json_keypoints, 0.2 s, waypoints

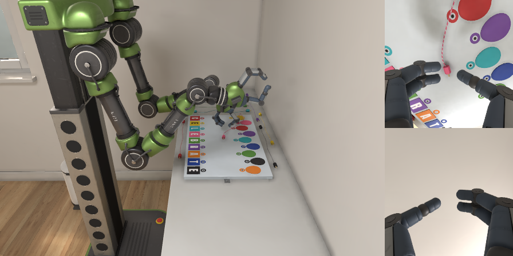R 640 -221 1307, 90 0 43, -43 0 90, 25, tips 0 -22 130, 12 20 131, -12 20 131. L 545 135 938, 7 5 -100, 87 -50 3, 25, tips 0 22 130, 12 -21 131, -12 -21 131. Base. Camera 418 -1090 1629, -3 87 -50, 100 2 -3
{"right": {"points": [531.7, -220.9, 1255.0, 649.6, -221.0, 1286.3, 630.4, -220.9, 1326.7], "thumb": [0.0, -21.6, 129.6], "index": [11.5, 20.2, 130.7], "middle": [-11.5, 20.2, 130.7]}, "left": {"points": [536.4, 128.9, 1057.7, 564.3, 124.1, 939.0, 525.1, 146.5, 937.4], "thumb": [0.0, 21.7, 129.6], "index": [11.5, -20.7, 130.7], "middle": [-11.5, -20.6, 130.6]}, "base": [0.0, 0.0, 0.000]}

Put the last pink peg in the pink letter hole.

{"right": {"points": [531.7, -220.8, 1254.8, 649.6, -220.9, 1286.3, 630.5, -220.9, 1326.5], "thumb": [0.0, -21.3, 130.1], "index": [11.5, 20.5, 130.8], "middle": [-11.5, 20.5, 130.8]}, "left": {"points": [538.5, 124.3, 1053.3, 556.2, 110.6, 933.3, 515.4, 130.0, 933.5], "thumb": [0.0, 21.9, 129.7], "index": [11.5, -20.4, 130.6], "middle": [-11.5, -20.2, 131.1]}, "base": [0.0, 0.2, 0.000]}
